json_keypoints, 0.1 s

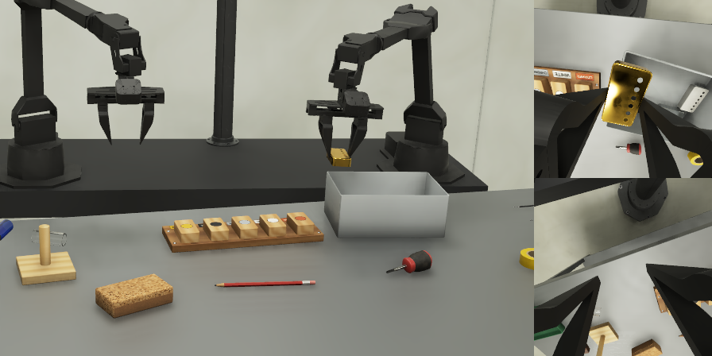R 352 -268 1005, -2 0 -100, -4 100 0, 56. L 422 159 995, 4 -5 -100, 4 100 -4, 37. Camera 2098 -296 1508, -93 17 -31, 17 99 5
{"right": {"points": [353.7, -268.2, 1125.0, 353.3, -306.0, 1005.0, 350.0, -230.3, 1005.1]}, "left": {"points": [417.4, 164.1, 1114.9, 423.0, 187.0, 993.9, 420.9, 130.3, 996.4]}}

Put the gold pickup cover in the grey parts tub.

{"right": {"points": [353.6, -268.3, 1125.0, 353.4, -305.8, 1004.9, 350.0, -230.4, 1005.1]}, "left": {"points": [429.1, 203.6, 1115.9, 432.9, 223.6, 995.3, 430.5, 176.8, 996.6]}}
